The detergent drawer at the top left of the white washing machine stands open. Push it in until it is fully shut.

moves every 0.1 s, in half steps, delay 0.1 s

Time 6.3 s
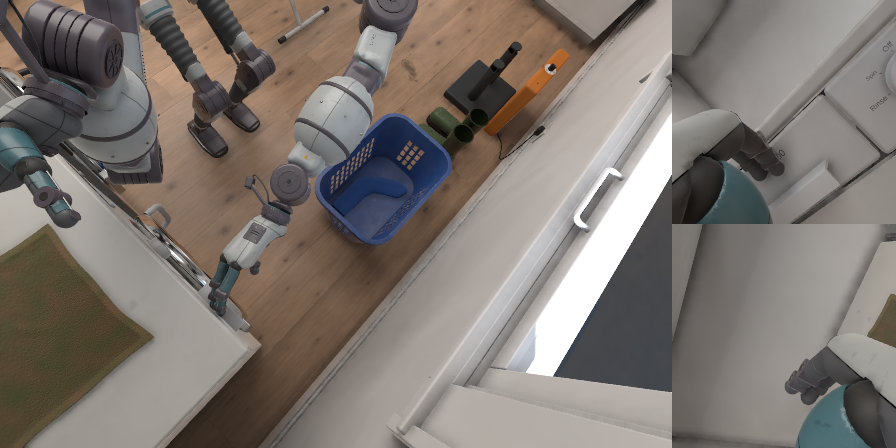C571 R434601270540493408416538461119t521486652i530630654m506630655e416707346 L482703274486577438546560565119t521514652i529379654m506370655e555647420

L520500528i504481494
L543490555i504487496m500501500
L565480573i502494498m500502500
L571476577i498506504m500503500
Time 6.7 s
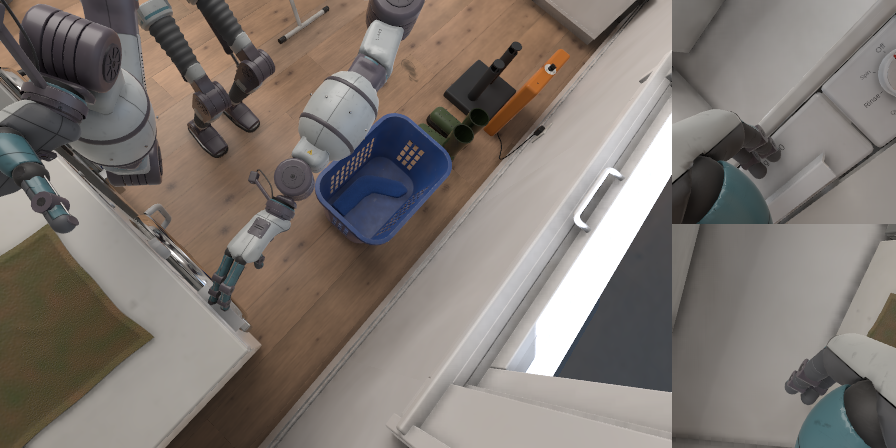C571 R433602269540493408416538461119t521486652i530630654m506630655e416707346 L487702281487579440547558566119t521514652i533360649m506367654e564642427

L563478567i497508504
L545482549i497509504
L528488532
R498500500 L514494516
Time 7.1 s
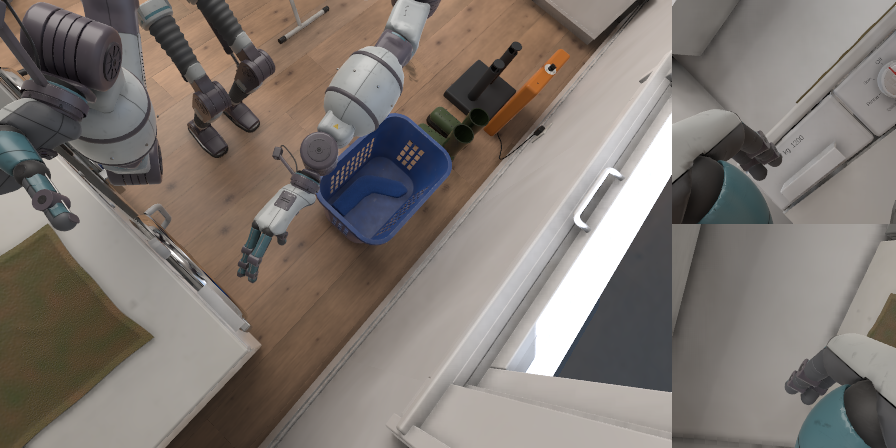C571 R433601269540493409416538461119t521486652i530630654m506630655e416707346 L498698293487579440547558567119t521514652i530368653m506370654e574637437

hold
hold
hold
R500500500
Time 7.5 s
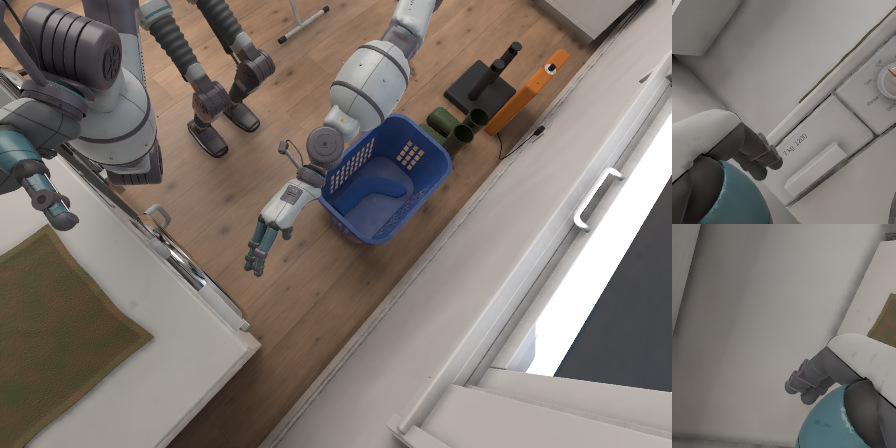C571 R433601269540493409416538461119t521486652i530630654m506630655e416707346 L499698295487579441547557567119t521514652i530370653m506370654e574637438

hold
L500500500
hold
hold
